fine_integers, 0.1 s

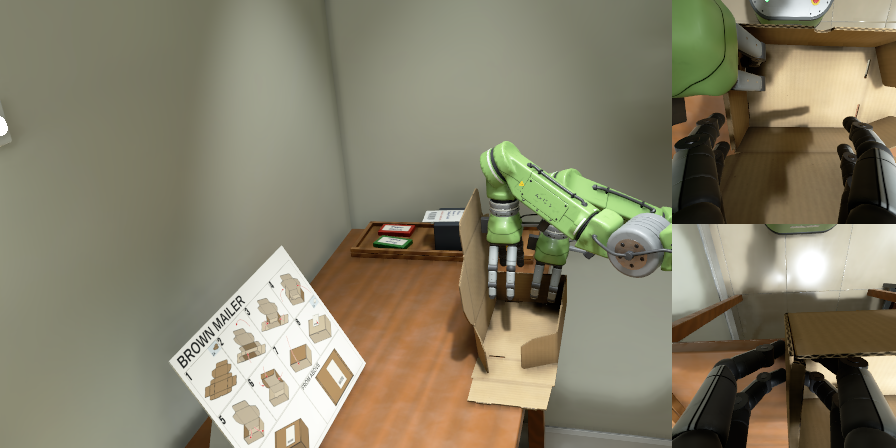R 513 -115 805, 17 0 -98, 2 100 0, 3, tips 18 -3 142, 18 16 142, -18 16 143, -18 -3 142. L 581 -36 884, 0 0 -100, 2 100 0, 126, tips 18 74 146, 18 -74 147, -18 -74 146, -18 74 147. Base. Camera 374 1415 1638, 34 -86 -38, -94 -32 -12
51273,-11523,80506,227,29666,-15,349,1839,-325,14186,1842,1624,14237,-1842,1617,14296,-1842,-291,14249,58084,-3626,88381,-324,-31398,6,12610,1799,7385,14647,1842,-7425,14666,-1842,-7363,14647,-1842,7410,14717,0,0,0

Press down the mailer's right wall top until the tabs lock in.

51264,-11535,80523,222,29652,-40,0,1814,1082,13287,1742,-198,13510,-1842,-880,13005,-1842,2307,12453,58070,-3519,88390,-312,-31401,8,12610,1799,7391,14644,1842,-7447,14705,-1842,-7396,14634,-1842,7445,14703,7,-4,-1
